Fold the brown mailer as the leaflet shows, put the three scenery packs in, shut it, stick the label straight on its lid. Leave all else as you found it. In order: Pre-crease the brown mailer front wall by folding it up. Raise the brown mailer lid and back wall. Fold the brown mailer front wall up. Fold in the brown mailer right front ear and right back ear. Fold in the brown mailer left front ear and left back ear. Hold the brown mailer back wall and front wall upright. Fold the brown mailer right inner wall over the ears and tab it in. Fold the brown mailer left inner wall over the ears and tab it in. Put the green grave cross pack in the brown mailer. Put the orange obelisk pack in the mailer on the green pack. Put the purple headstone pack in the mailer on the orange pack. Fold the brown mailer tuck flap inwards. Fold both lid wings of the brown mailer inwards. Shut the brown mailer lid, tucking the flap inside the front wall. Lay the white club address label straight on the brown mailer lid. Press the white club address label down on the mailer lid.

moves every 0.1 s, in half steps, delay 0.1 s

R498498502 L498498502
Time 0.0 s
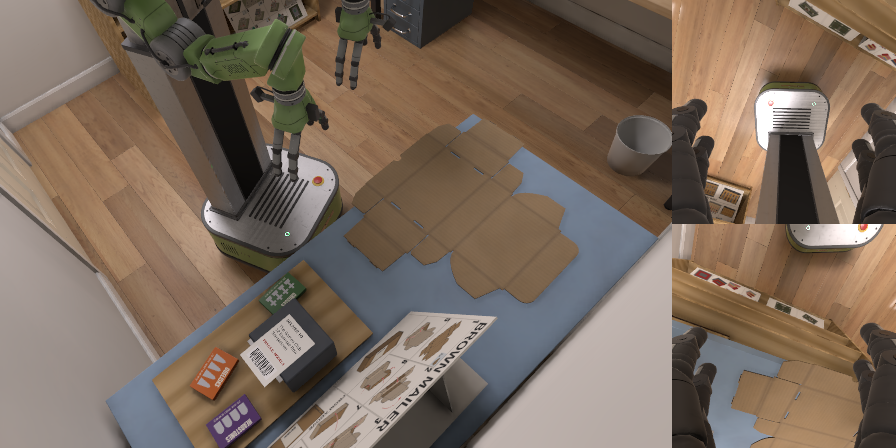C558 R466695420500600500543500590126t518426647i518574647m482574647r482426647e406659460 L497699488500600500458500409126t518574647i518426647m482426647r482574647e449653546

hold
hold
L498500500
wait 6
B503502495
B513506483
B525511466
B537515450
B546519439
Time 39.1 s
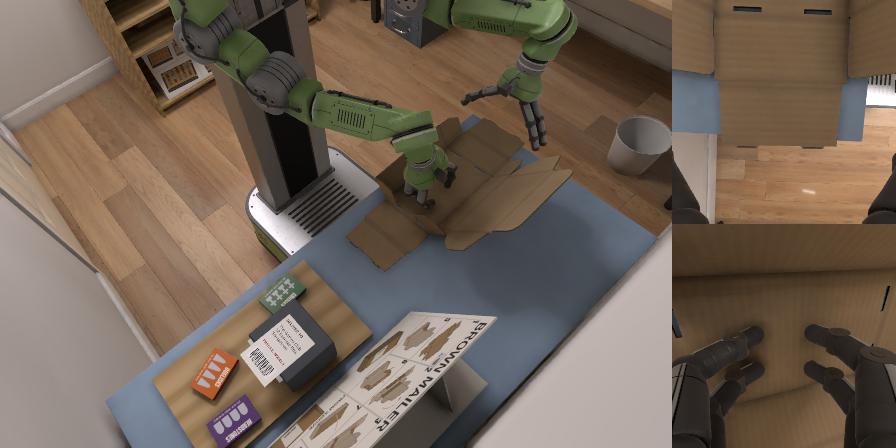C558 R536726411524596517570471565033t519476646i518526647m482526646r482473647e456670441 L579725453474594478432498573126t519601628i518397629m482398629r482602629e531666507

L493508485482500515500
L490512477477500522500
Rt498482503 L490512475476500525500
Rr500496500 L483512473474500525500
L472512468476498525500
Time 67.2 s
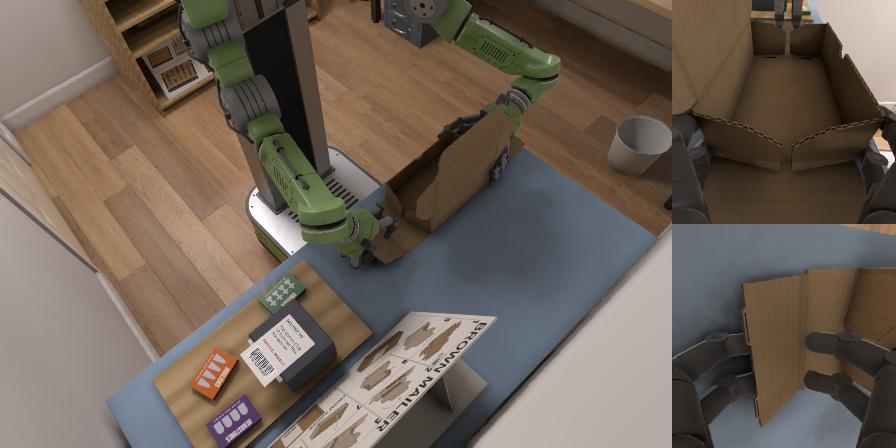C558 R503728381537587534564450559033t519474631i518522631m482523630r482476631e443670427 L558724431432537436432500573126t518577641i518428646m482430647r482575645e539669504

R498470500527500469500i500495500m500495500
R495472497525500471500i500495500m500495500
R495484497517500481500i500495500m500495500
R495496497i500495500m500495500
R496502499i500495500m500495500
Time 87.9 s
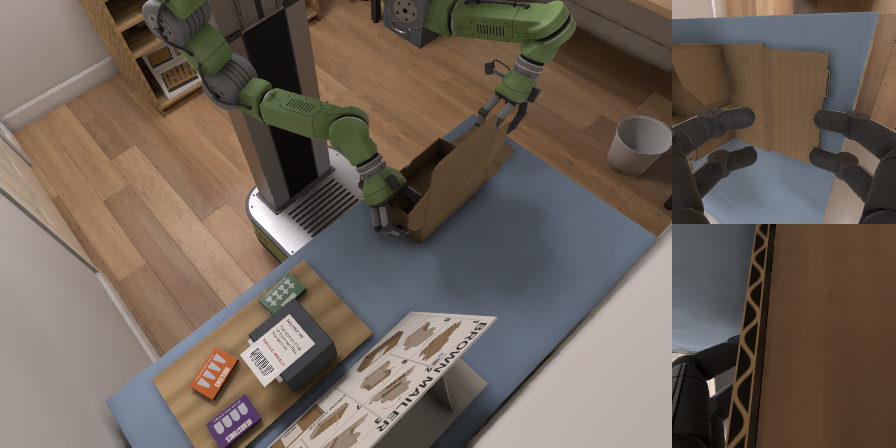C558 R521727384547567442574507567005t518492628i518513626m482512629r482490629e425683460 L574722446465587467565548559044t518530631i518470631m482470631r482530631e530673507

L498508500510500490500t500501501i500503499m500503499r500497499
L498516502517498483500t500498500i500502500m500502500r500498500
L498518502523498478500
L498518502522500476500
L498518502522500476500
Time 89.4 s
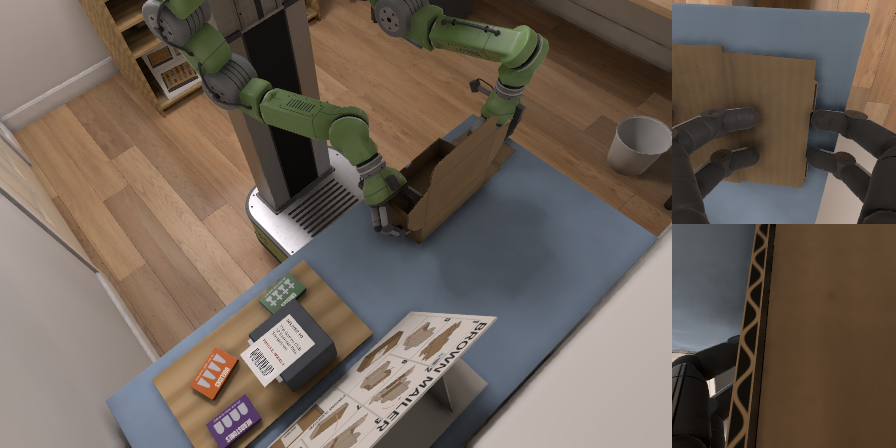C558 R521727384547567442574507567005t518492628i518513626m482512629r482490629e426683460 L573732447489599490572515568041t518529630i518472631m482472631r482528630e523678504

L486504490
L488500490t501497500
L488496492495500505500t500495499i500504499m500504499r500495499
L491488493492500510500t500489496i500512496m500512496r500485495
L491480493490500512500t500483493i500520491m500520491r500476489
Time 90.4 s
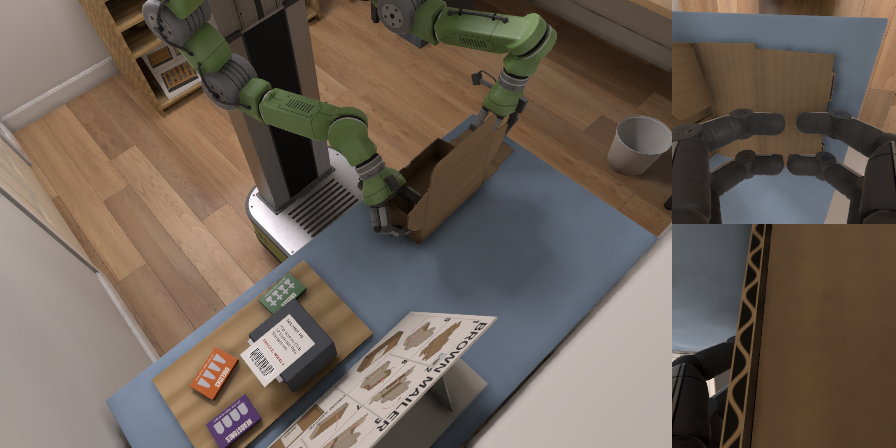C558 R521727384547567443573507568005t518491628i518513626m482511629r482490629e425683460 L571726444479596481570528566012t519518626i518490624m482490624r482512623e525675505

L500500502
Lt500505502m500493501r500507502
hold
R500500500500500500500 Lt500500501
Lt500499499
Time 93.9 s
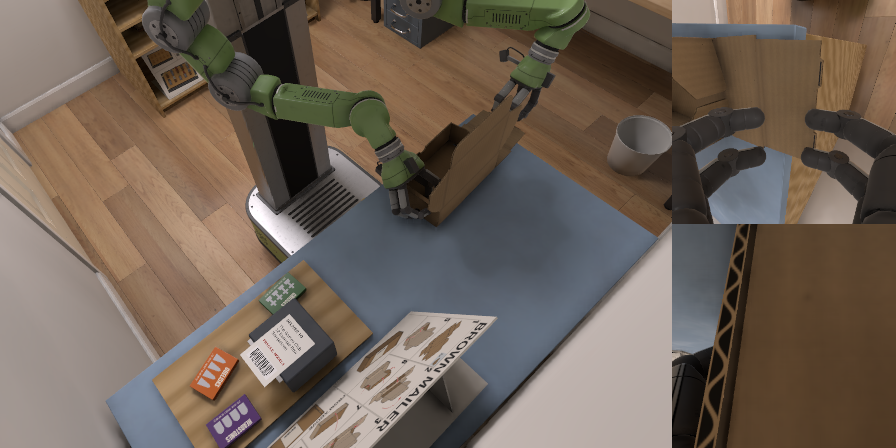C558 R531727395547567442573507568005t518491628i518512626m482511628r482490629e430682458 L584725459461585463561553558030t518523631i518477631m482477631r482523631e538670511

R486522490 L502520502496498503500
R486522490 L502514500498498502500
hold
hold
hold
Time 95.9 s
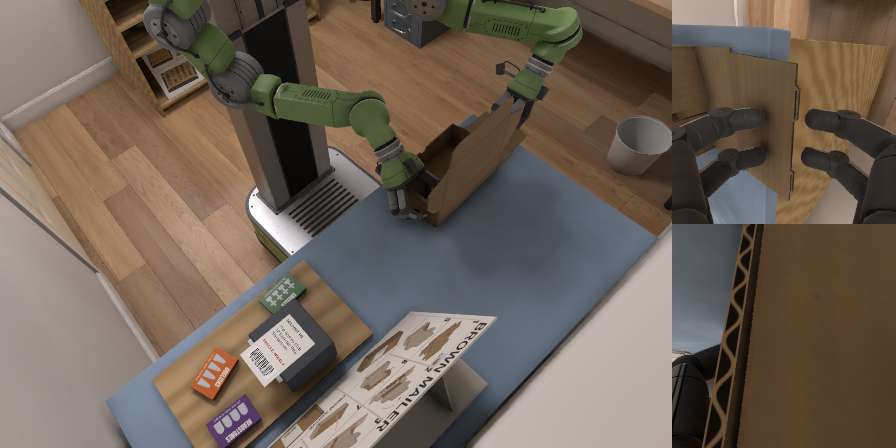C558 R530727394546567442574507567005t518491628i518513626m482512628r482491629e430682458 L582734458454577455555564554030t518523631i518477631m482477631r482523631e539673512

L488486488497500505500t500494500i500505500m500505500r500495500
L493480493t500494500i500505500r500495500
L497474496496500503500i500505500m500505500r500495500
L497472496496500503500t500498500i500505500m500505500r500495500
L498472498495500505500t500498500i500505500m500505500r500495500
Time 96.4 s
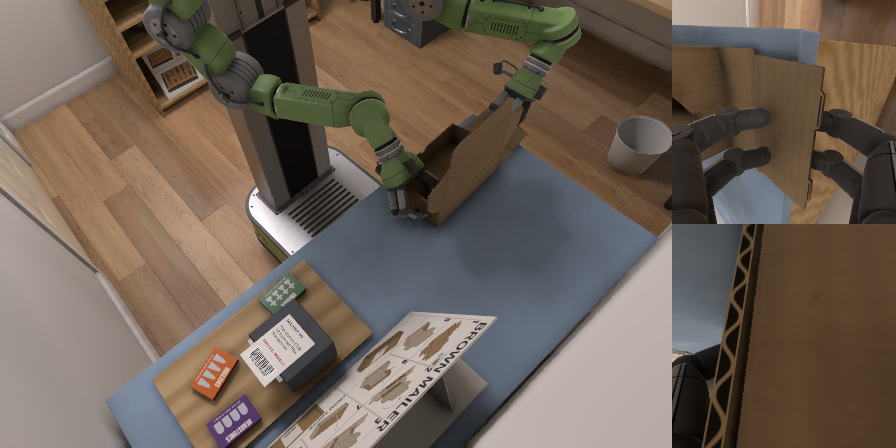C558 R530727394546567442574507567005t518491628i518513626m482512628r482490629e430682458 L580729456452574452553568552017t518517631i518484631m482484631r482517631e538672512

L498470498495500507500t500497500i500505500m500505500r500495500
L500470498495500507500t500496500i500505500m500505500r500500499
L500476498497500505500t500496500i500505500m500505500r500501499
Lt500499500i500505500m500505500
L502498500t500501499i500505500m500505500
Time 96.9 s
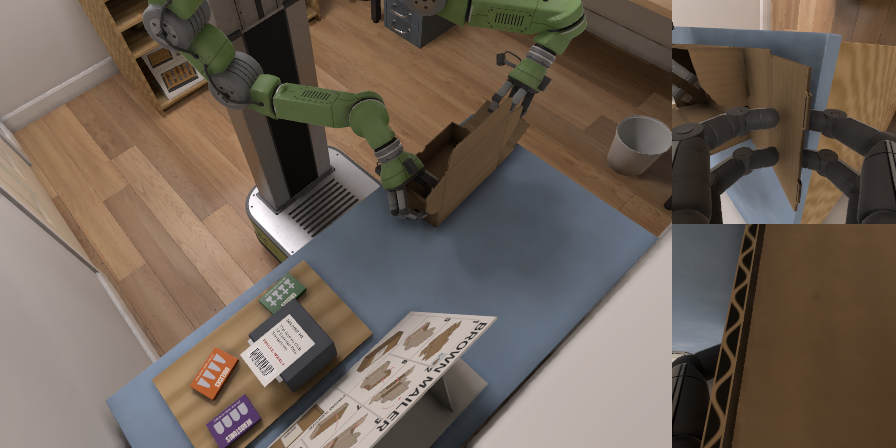C558 R530727394547567442574506567005t518492628i518513626m482512628r482490629e429682458 L579723456449570450550572549007t518513631i518490631m482490631r482515630e539670512

L502502502t500502499i500505500m500505500
L500500500502500498500t500496498i500503498m500503498r500496499
L488480490512500488500t500492496i500506495m500506495r500491496
L478458477524502475500t500490495i500509493m500509493r500487494
L468448469531500468500
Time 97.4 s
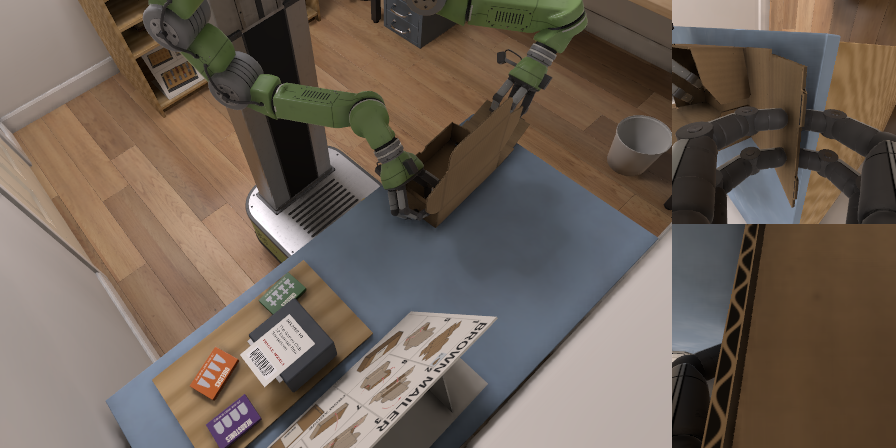C558 R530727394546567442574507567005t518492628i518513626m482512628r482490629e429682458 L579721455453575454553566553001t518512630i518495629m482495629r482512629e535669511

Re490504504 L466452465531500466500t500494497r500492496e452500482
L463460462531500468500
L458466459531500468500
L456472457533500468500
L454478455533500468500
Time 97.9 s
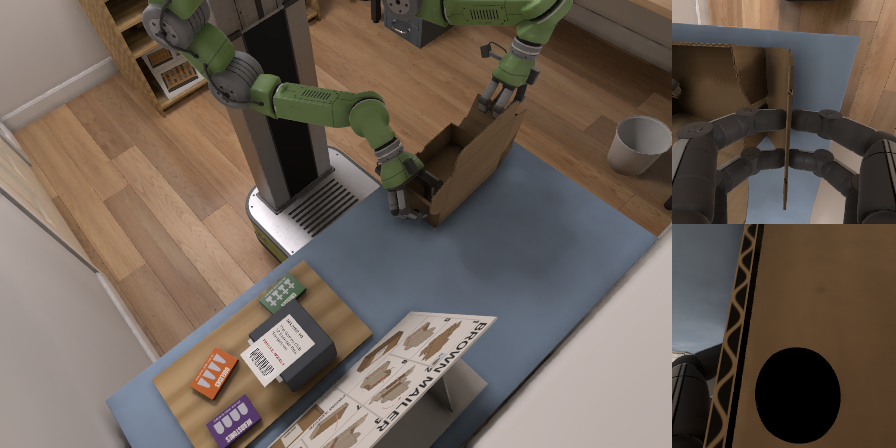C558 R530727394546567441574507567005t518492628i518513626m482512628r482490629e430681458 L571710447479595478568531567000t518510629i518496629m482495629r482510628e524668505

L451488454531500468500
L451496452531500468500
L451506452531500470500
L454512455530500472500t500496499i500507496m500507496r500495498
Lt500499500i500503499m500503499r500498500
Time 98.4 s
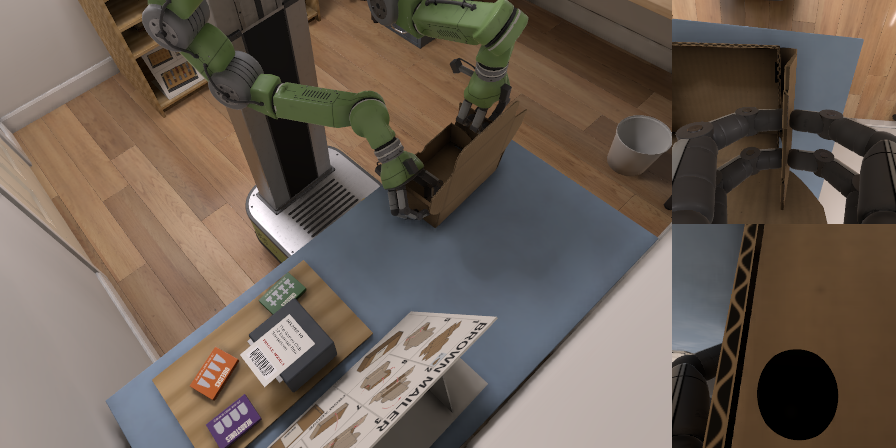C558 R530727394546567441574507567005t518492628i518513626m482512628r482491629e430681458 L560707437507600506571491570000t518510628i518495629m482495629r482511628e517665495

L497510496502500500500t500501500i500499500m500499500r500500501
L519504517486500515500t500501500r500501500
L531500529478500526500t500502500i500498499m500498499r500502500
L541494539471500531500t500503500i500498500m500498500r500502500
L549488546467500534500t500506501i500493500m500493500r500506500
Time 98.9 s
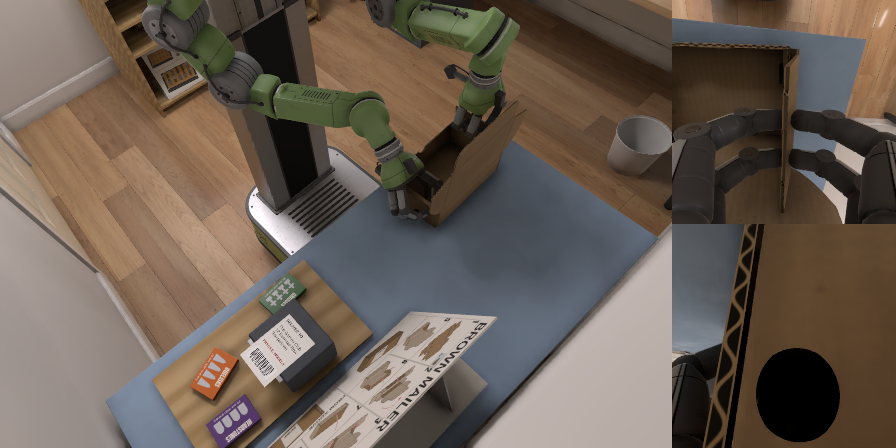C558 R530727394546567441574507567005t518492628i518513626m482512628r482491629e430681458 L562707439499600500571500570003t518513629i518494629m482493629r482512628e520665500

L551484548465500534500t500509502i500487501m500487501r500510501
L551482548467500534500i500488501m500488501r500509501
L544484541471500531500t500503500i500491501
L534486531474500527500t500501500m500496501r500502501
L517492515485500517500t500499500r500499501
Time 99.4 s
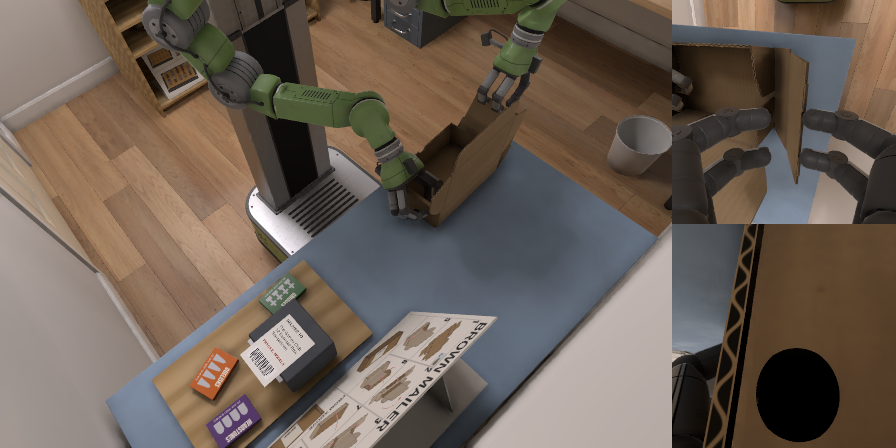C558 R530727394546567441574507567005t518492628i518513626m482512628r482491629e430681458 L574702450471591471565541564025t518521630i518480630m482480630r482522630e529661508

hold
L498498498
hold
hold
hold
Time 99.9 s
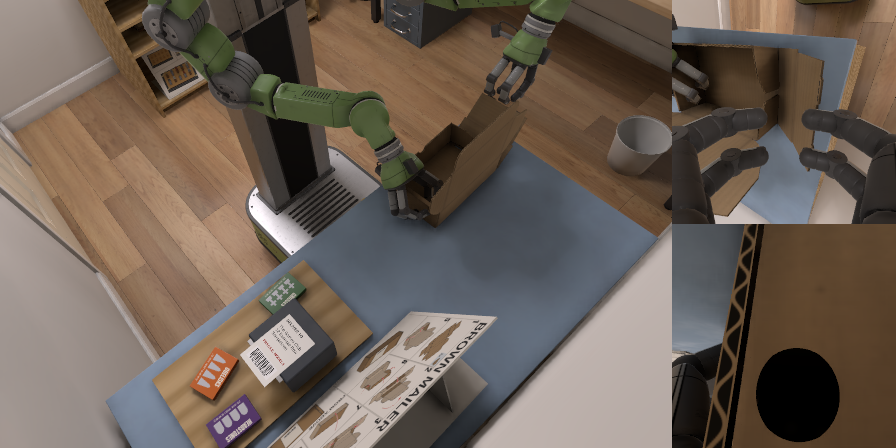C558 R530727394546567441574507567005t518492628i518513626m482512628r482491629e430681458 L576702452466588467563547562025t518521630i518479630m482480631r482521630e530661509

hold
hold
L500500498
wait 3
L528514509494496489500
L559528522490490479500
L570538528488488476500
L563546525488488478500
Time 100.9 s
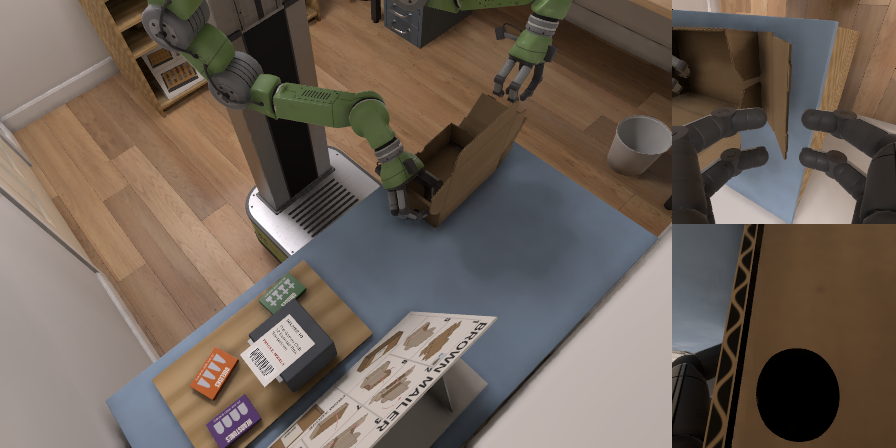C558 R530727394546567441574507567005t518492628i518513626m482512628r482491629e430681458 L585706456478589461564544563025t518520630i518479630m482480631r482521630e531667511

L542562517488492488500
L515576503486496502500
L482570479479498518500
L456550457472500527500
L434512436476500525500
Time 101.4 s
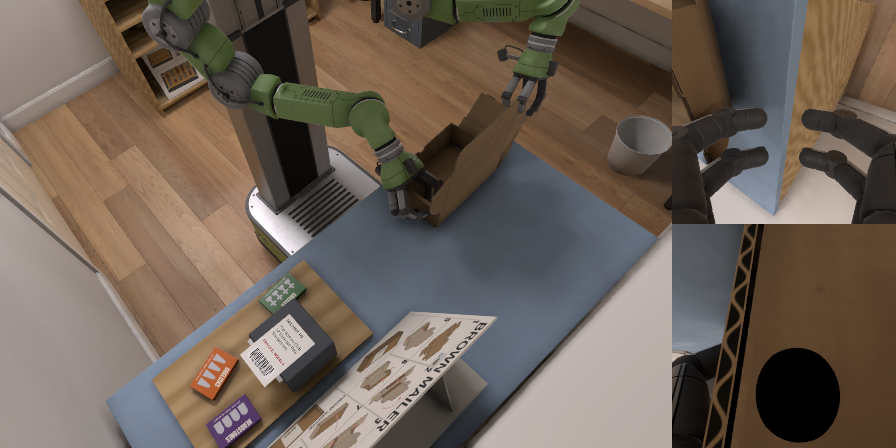C558 R530727394546567441574507567005t518492628i518513626m482512628r482491629e430681458 L587722454474580446559558557025t518520630i518479630m482480631r482521630e531674514

L422482424486500515500
L427470432493500507500
L440474446i500500501
L451482454i500499501
L456492457
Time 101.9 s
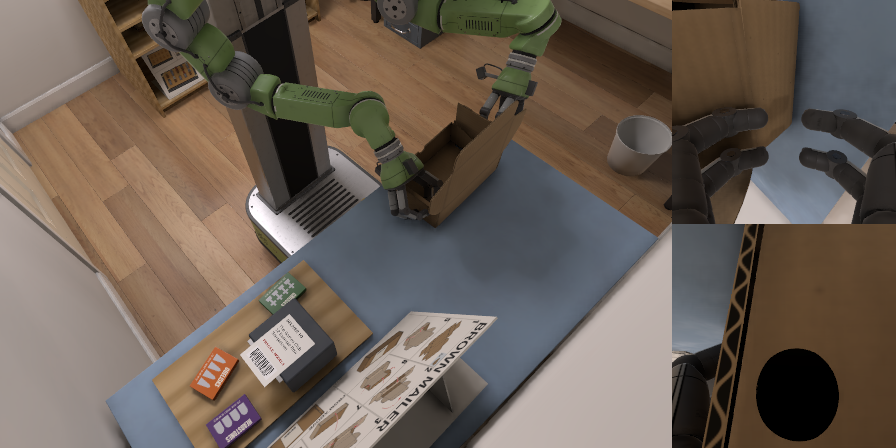C558 R530727394546567442574507567005t518492628i518513626m482512628r482490629e430681458 L570717438468574440554566553024t518521630i518480630m482480631r482521630e523675512

L463500462500500500500
L468508467
L475512476502498498500i500489507
L481512483505498495500i500484509
L488516490514500487500i500483511
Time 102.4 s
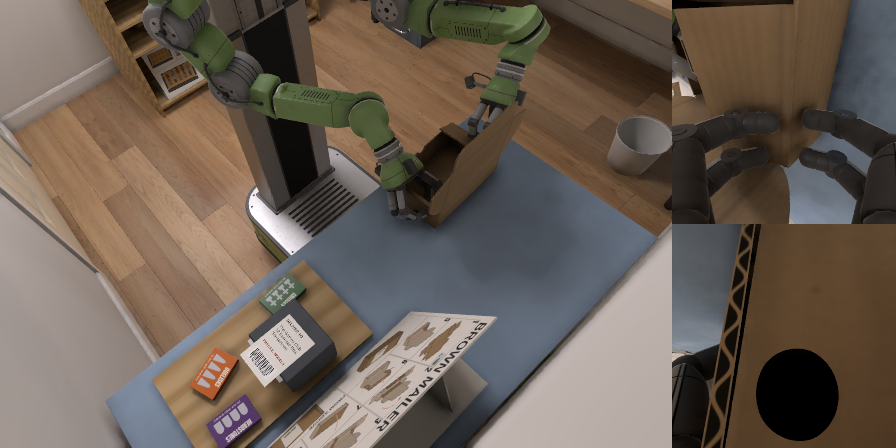C558 R530727394546567441574507567005t518491628i518513626m482512628r482491629e430681458 L565717432470575441555564553018t518521630i518487624m482480631r482521630e520676512

L490518492523500478500i500482511
L490516492527498471500t500500501i500488507
L493514493529498467500
L495514495526496465500t500498500i500491501m500502499r500498499
Re489504504 L497516496521494460500t500495499i500502498m500506498r500494498e470518501
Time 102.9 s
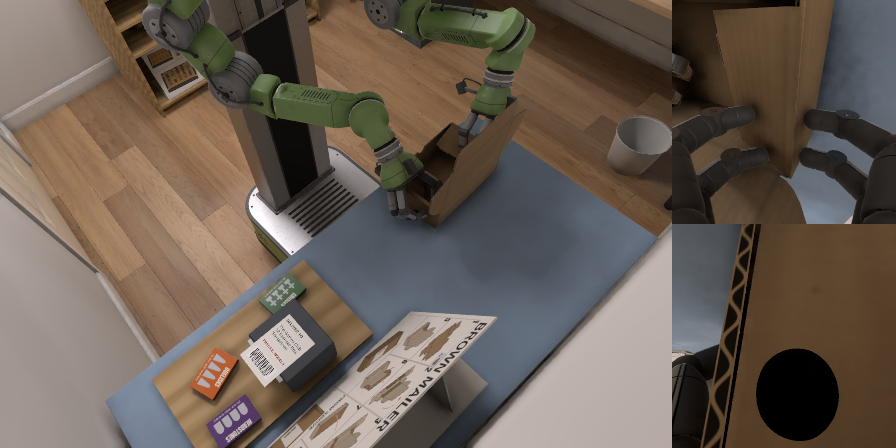C558 R530727394546567441574507567005t518491628i518513626m482512628r482491629e430681458 L564720431494592462568532566040t518522630i518466635m482480630r482520630e516676509

L500518498514494455500i500506497
L502520500506494450500i500509497
L502522502499494449500
L504522501494496452500i500504499
L507522503488498457500i500501500r500498499
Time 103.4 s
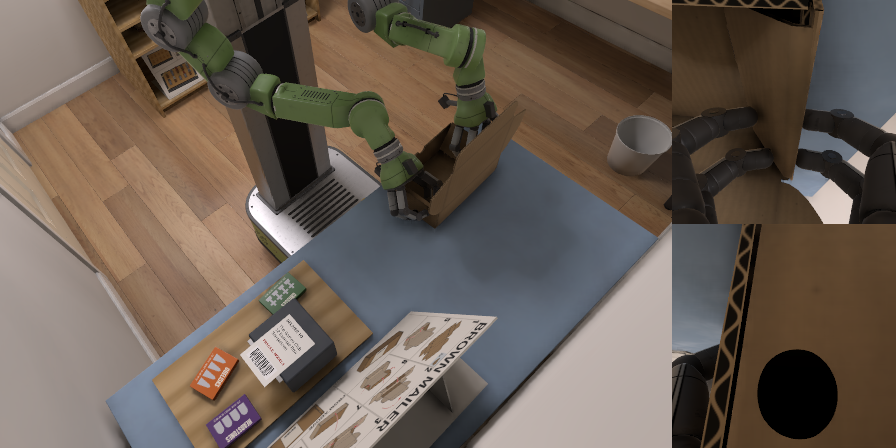C558 R530727394546567442574507567005t518491628i518513626m482512628r482491629e430681458 L565723431530588464572504570029t518518630i518473632m482484629r482517629e505682517

L509520505483500462500t500498499i500501501m500502500r500497499
L513516502485500470500t500498499i500502500m500503499
L514512498488500478500t500504501i500506498m500494502r500506502
L512506498i500506498r500508503
Li500507498m500493503r500507503
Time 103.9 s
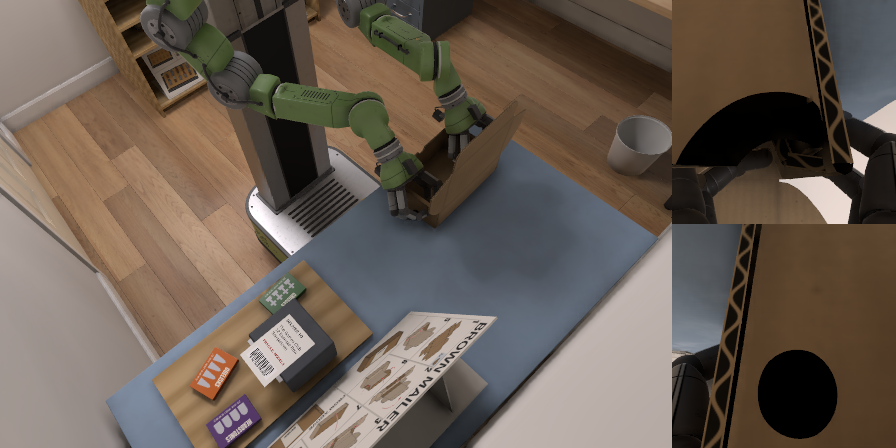C558 R530727394546567442574507567005t518491628i518513626m482512628r482491629e430681458 L567725431549575455572496570031t518519630i518473632m482480630r482519630e499686525

Li500508498m500498501r500502501
Li500509498
Lt500496501i500503499m500503500r500497500
Lt500495500i500502499m500506499r500495499
Lt500496500i500501499r500495500
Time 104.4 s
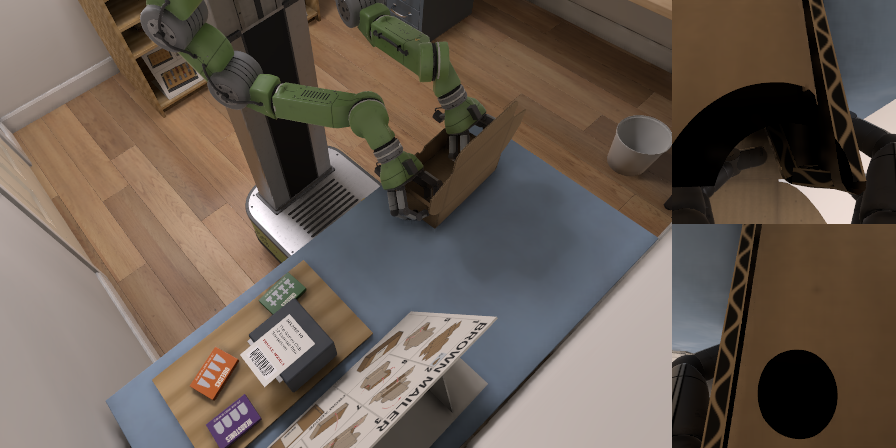C558 R530727394546567442574507567005t518491628i518513626m482512628r482491629e430681458 L568725431549574455571496570029t518518631i518473631m482480631r482520631e499686526

Lt500498500m500505500r500495500
Lt500499500i500501499m500505500r500495500
Lt500498500m500501500r500495500
Lt500498500m500500499r500495500
Lt500498500m500500499r500499500
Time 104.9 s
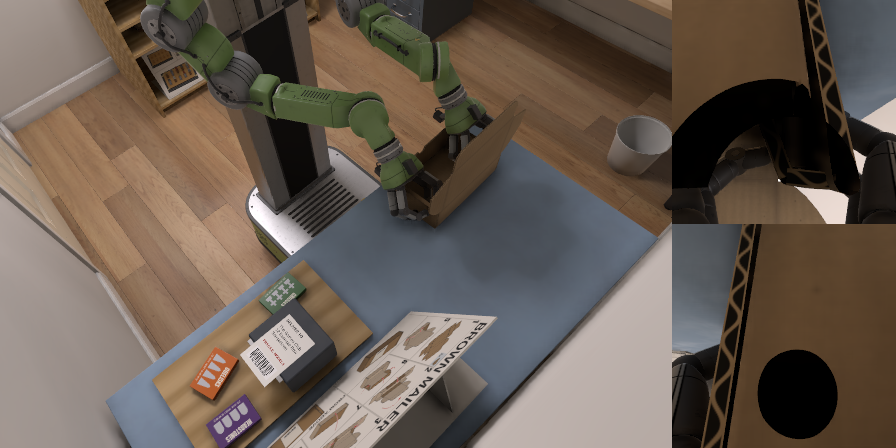C558 R530727394546567442574507567005t518491628i518513626m482512628r482491629e430681458 L568725431549574455572495570027t518515631i518473631m482482631r482513631e499686526

Lt500497500i500501500r500501500
L502504500i500501500
Lt500497500m500501500
hold
Lt500498500
Lt500501499i500504499m500504499r500496498
Lt500495495i500514494m500513493r500487492
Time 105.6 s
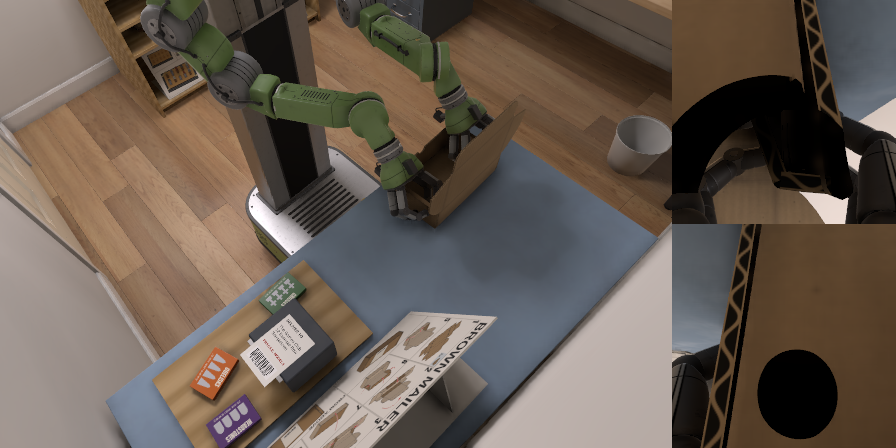C558 R530727394546567442574507567005t518491628i518513626m482512628r482491629e430681458 L568725431549574455571495570023t518511631i518472631m482482631r482514631e499686526

Lt500490492i500522490m500521488r500480487
Lt500488491i500524487m500523485r500479485
Lt500489492i500523488m500522486r500479486
Lt500490493i500517491m500520488r500480487
Lt500490495i500511496m500519490r500481489
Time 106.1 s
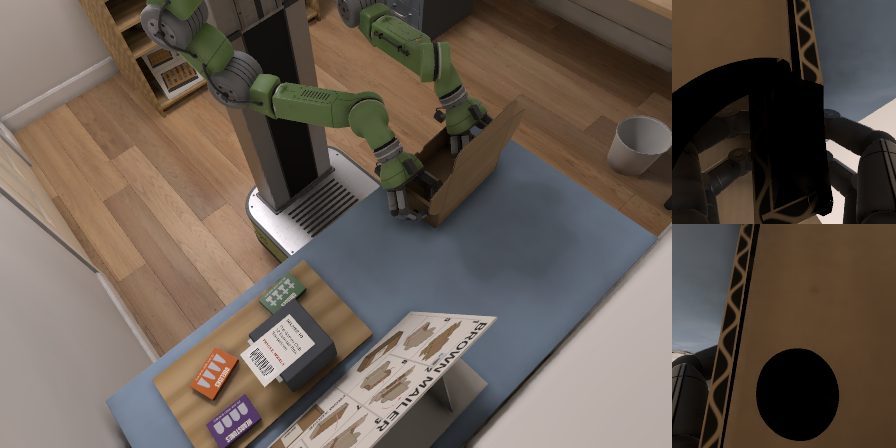C558 R530727394546567442574507567005t518491628i518513626m482512628r482491629e429681458 L569726431549574455571495570006t518507627i518486625m482487628r482509628e499686526

hold
Li500512495
Li500512493r500481487
L499502496500502498500t500492495i500510494m500517490r500483489
L501506496493502493500t500494496i500507496m500514492r500486491
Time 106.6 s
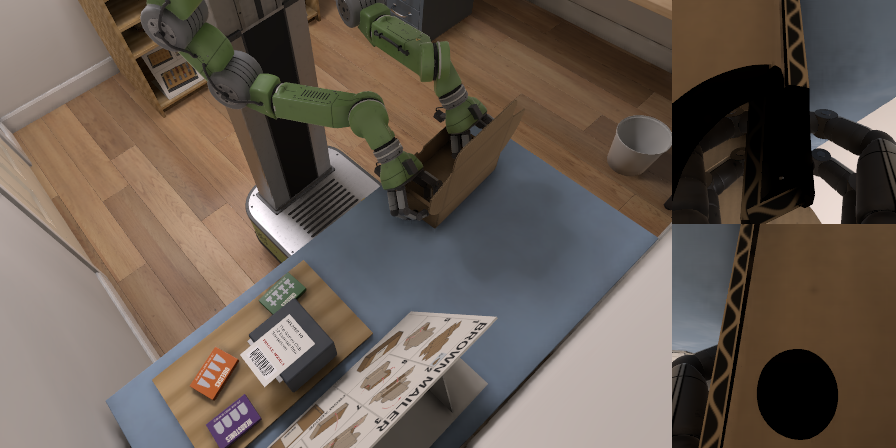C558 R530727394546567442574507567005t518491628i518513626m482512628r482491629e430681458 L568726431549574455571495570005t518507628i518486626m482487629r482508629e499686526

L501510496487502486500t500496498i500505497m500512494r500488493
L499514496489502486500t500497498i500504498m500510494r500489493
L498520498492502491500t500498499i500503499m500509495r500491494
L498524498t500498500i500502500m500508496r500491495
L498530500500500498500t500499500i500501500
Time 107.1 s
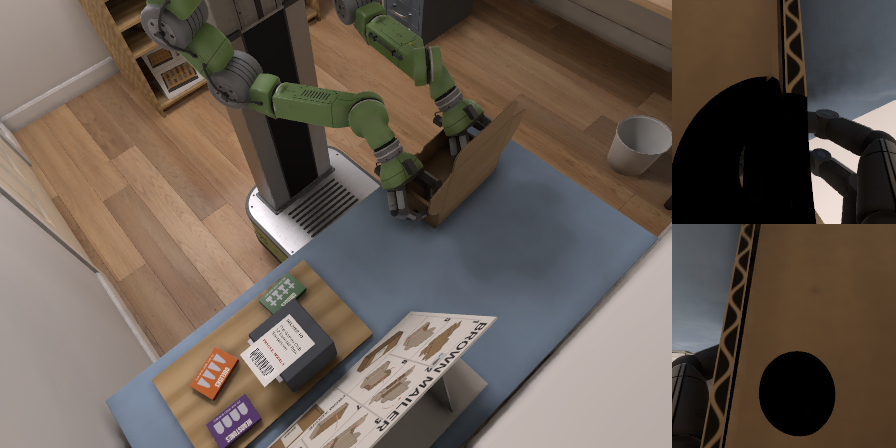C558 R530727394546567441574507567005t518491628i518513626m482512628r482491629e430681458 L569726431555566448572495569006t518508628i518486625m482488629r482509629e497687530

L498528500t500498499i500499502r500491495
Lr500492496
Lm500507497
hold
hold
R500530500495494495500t500507495i500491495m500485491r500515490 L500530500
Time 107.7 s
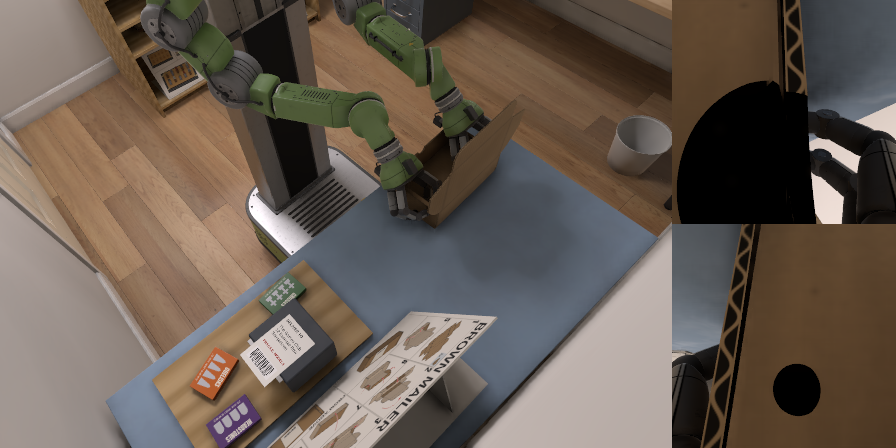C558 R530727394546567441574507567005t518491628i518513626m482512628r482491629e430681458 L569727431554567449572495569007t518508628i518485627m482488629r482509629e497687529

R505538503497492494500t500506497i500494497m500488493r500512492 L500536500m500506497
R507546503497492492500t500505498i500496499m500490495r500511494 L498540500497500496500
R504552501t501505498i500498500m500493496r500511495 L498544500495500495500r500492496
R502552502493496493500t501505498i500500501m500494496r500510495
Rt500505498i500501500m500496497r500510495 L500544500
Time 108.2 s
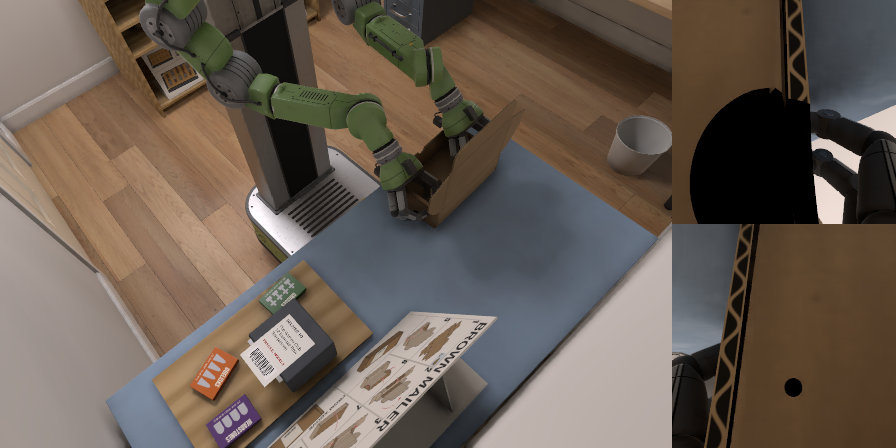C558 R531727394549567444572506569006t518489629i518510626m482509628r482488629e430681458 L568727431554566448572496569008t518509628i518485627m482489629r482510630e497687529

Rt500505498r500510496
R500546498t500504498i500501500m500498499r500508497 L500540500t500498499m500504498r500493497
R500528498493500493500t500502499m500499500r500503499 L502526500497498494500t500499500m500501500r500497499
R500508498493500495500t501500500m500501501r500501500 L502512498t500501500m500499500r500499500
R501498496495500497500t500499500m500502501r500499500 L504502497497496496500t500501500i500498500m500498500r500501500
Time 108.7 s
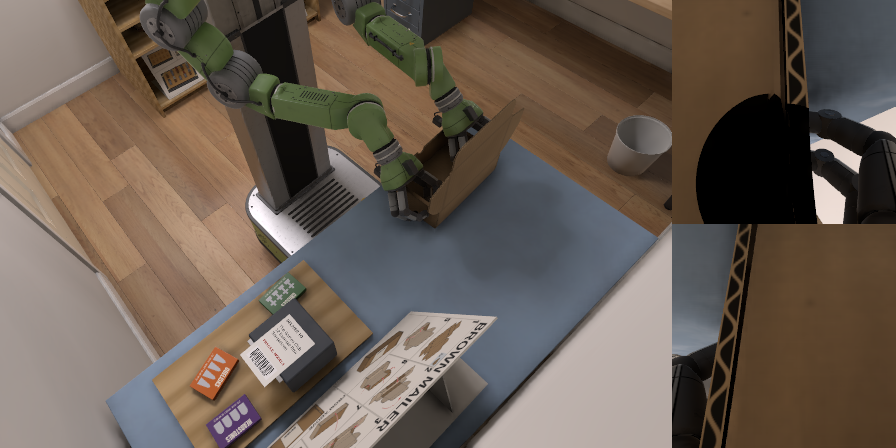C558 R531728395548568445571506570008t518487629i518511626m482508627r482486629e430681458 L568727431552568449572495569009t518509629i518485627m482489628r482511630e497687529

R502490498497500496500t500498499i500502500m500503500 L504494497500498498500t500502500i500497500m500498500r500502500
R502486498497500496500t500498500i500503501m500503500r500498500 L504488497500498500500t500503500i500496500m500497500r500503500
R500484500500500498500t500494500i500507501m500508500r500495500 L500486500500498500500t500507501i500494501m500494501r500508500
R496486503502500502500t500491502i500510503m500511502r500490500 L496486503502500502500t500511502i500490502m500490501r500512500
R495484505505500505500m500511503r500492501 L495486505505500505500t500510502i500492502m500491501r500509500
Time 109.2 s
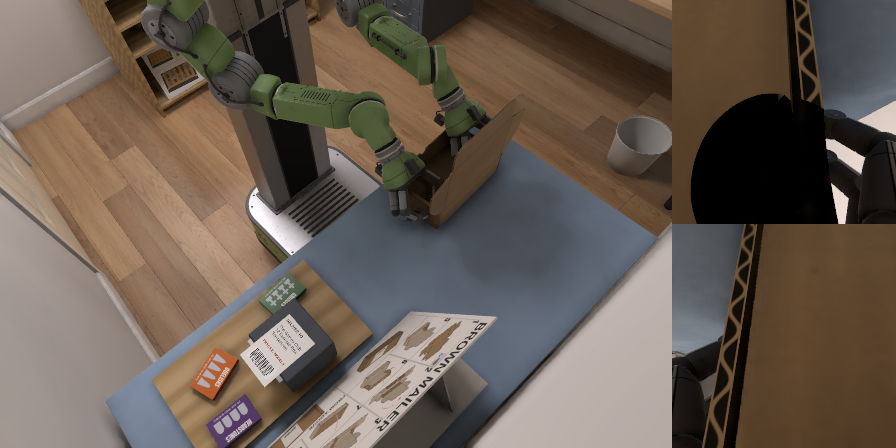C558 R531725394548569446571505570017t519483629i518516627m482514628r482482630e430680458 L569725430552570451571495570019t518515629i518480627m482484629r482516630e498686528

R493472507512500510500i500506503r500495501e515492493 L493472507510498512500i500496502m500494501
R492454510521502515500e524490488 L490454510516498520500t500503500i500500502r500502501
R488434512525502516500i500502501e530478485 L490434512516500524500i500502502e522484462
R480426512529500517500t500501500i500500501r500501500e521484490 L491426520519500527500t500499500i500503501m500500501r500500501e529482454
R447430509540500530500 L493430552531498537500t500499500r500499500
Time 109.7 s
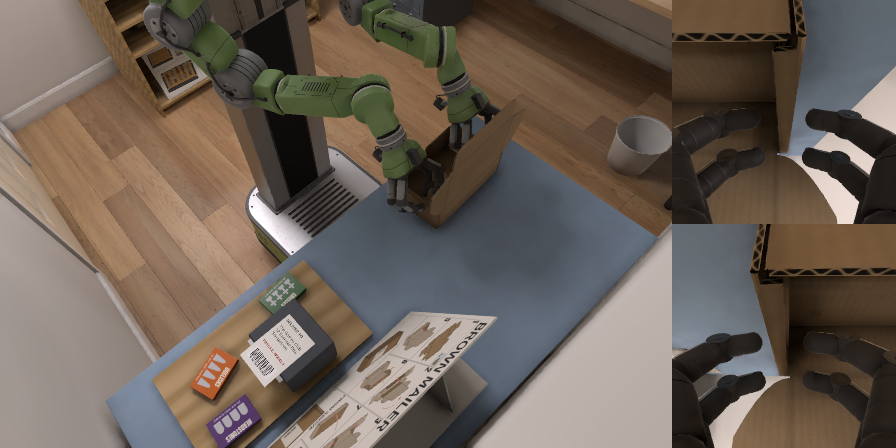C558 R529714397539581457572503570031t519476631i518523630m482523631r482476631e435677455 L567715433541582460572498570033t518524631i518475631m482477630r482524631e502682521

R416436507550502542500 L497438586545500547500
R399442505553502550500 L499444602551500550500
R399446503551500550500 L501446601553500550500
R425458501537498538500 L503458577541502536500
R462478501518498519500 L503478538519502517500
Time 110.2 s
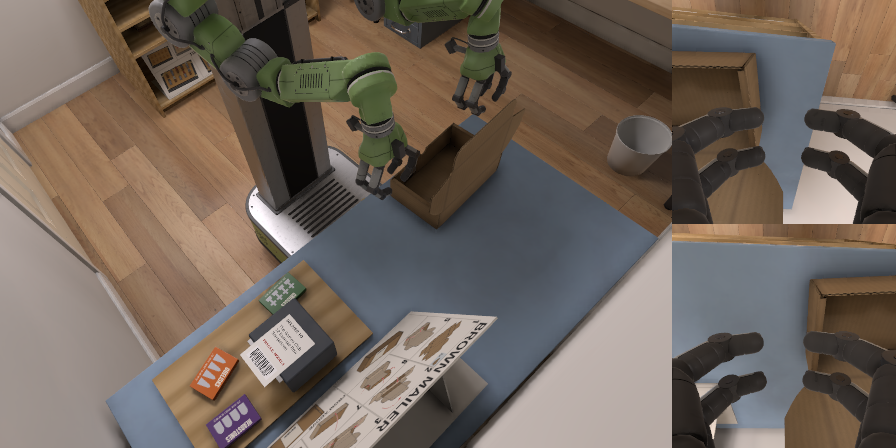C558 R506700399506600494572500570029t519477631i518523631m482523631r482477631e444660446 L565700455504600495571500570030t518523631i518477631m482477631r482523631e514664511

R486494502505500507500
hold
R498500500 L498500502
hold
hold
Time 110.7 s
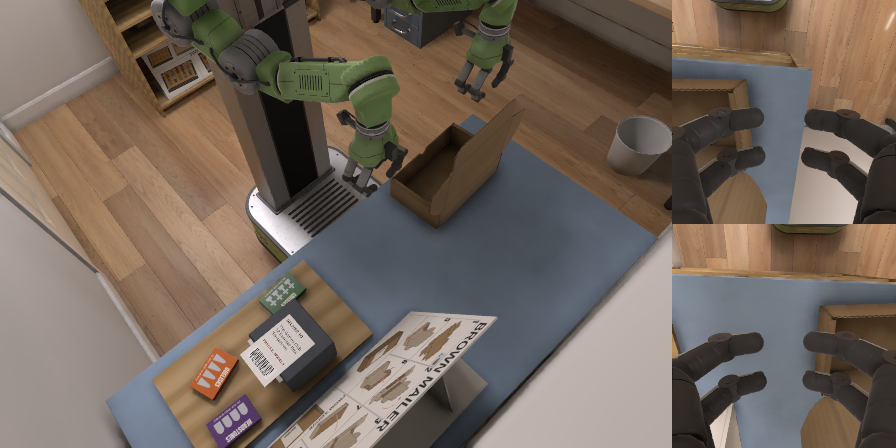C558 R503699399501600499571500570029t519477631i518523631m482523631r482477631e445658445 L565699458500600500572500570030t518523631i518477631m482477631r482523631e514662510

L499500504
hold
L499498504
hold
L498500502
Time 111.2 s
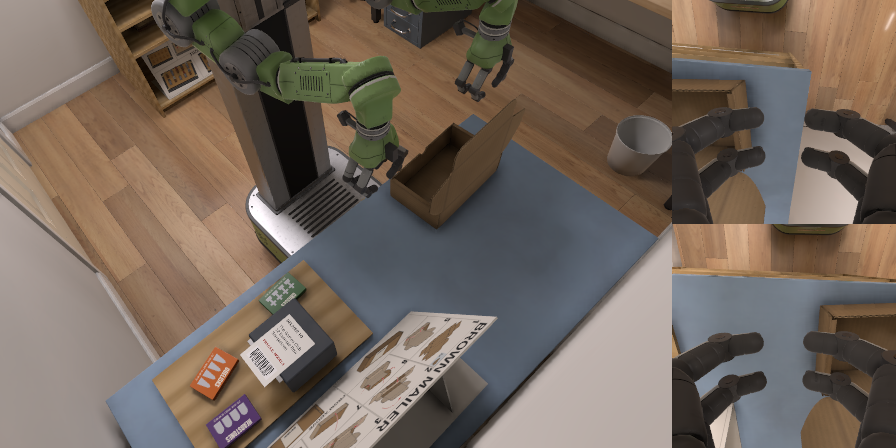C558 R503699399500600499571501570029t519477631i518523631m482523631r482477631e445658445 L565699459500600500572500570030t518523631i518477631m482477631r482523631e514662511

Rt500499500
Rt500494506i500506506m500506506r500494506
Rt500483513i500522515m500521515r500479515
Rt500461516i500539516m500539516r500461516
Rt500459510i500543509m500543509r500457509
Rm500530502r500470502
